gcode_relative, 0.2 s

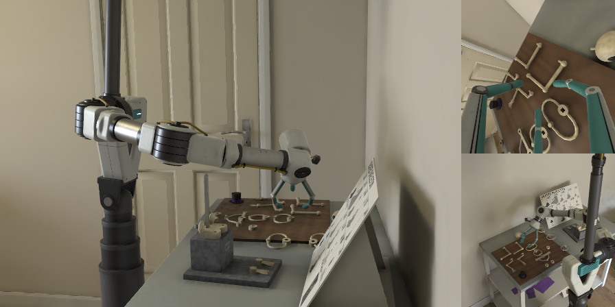R 624 43 66, -13 67 -73, 11 -72 -68, 76, tips 0 -44 200, 38 23 200, -39 22 199. Camera 897 -1583 485, -28 95 -16, 96 28 -3

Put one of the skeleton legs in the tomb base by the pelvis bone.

G91 G1 X-0.8 Y4.9 Z-4.5 A0.4 B0.0 C0.4 S75.8
